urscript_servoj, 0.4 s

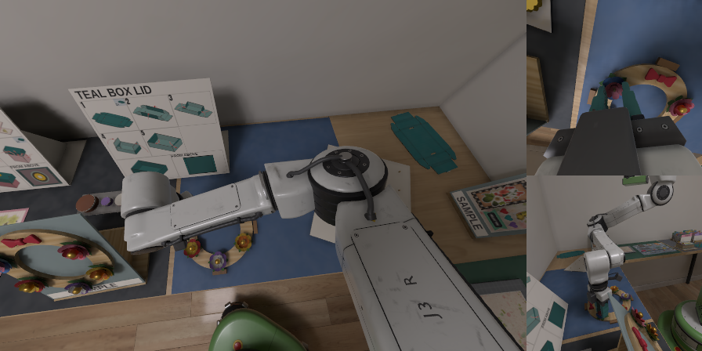R joints -22 69 -108 106 65 -80 70, 480 462 36, 0 0 -100, 90 -43 0, 29. Torso joints 479. Base. Head 29 66. Camera 495 224 575, 36 20 -91, 48 -88 0
servoj([-0.3901, 1.1985, -1.8777, 1.8510, 1.1265, -1.4025, 1.2164])
rq_move(177)
set_torso([0.479])
set_base([0.000, 0.000, 0.0000])
set_head([0.4977, 1.1484])

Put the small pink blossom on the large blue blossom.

servoj([-0.3905, 1.1979, -1.8777, 1.8482, 1.1263, -1.4015, 1.2145])
rq_move(186)
set_base([0.000, 0.000, -0.0001])
